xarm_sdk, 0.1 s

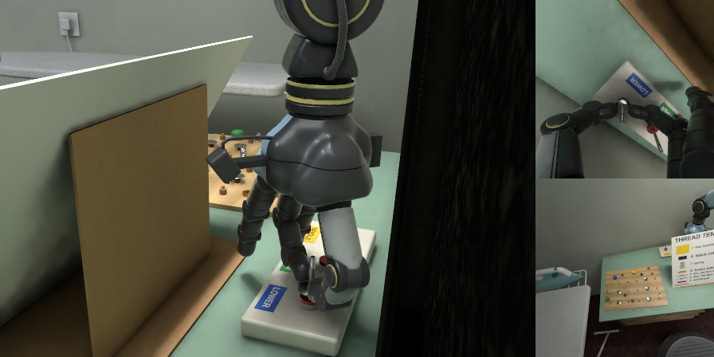R 785 -118 803, 0 0 -100, -57 82 0, 15, tips 0 -23 158, 30 106 171, 0 15 159, -30 105 171. Camera 843 -566 1077, -21 92 -34, 97 23 2
arm.set_servo_cartesian([785.2, -117.8, 803.3, -179.7, 0.0, -145.4])
arm.set_gripper_position(83)
arm.move_thumb(0.0, -23.0, 157.9)
arm.move_index(30.3, 105.6, 170.9)
arm.move_middle(0.0, 15.2, 159.3)
arm.move_ring(-30.3, 105.2, 171.3)

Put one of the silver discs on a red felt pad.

arm.set_servo_cartesian([785.4, -118.0, 799.3, -179.7, 0.0, -145.4])
arm.set_gripper_position(0)
arm.move_thumb(0.0, -21.2, 156.9)
arm.move_index(30.3, 105.6, 171.1)
arm.move_middle(0.0, 11.4, 157.8)
arm.move_ring(-30.3, 105.8, 170.8)
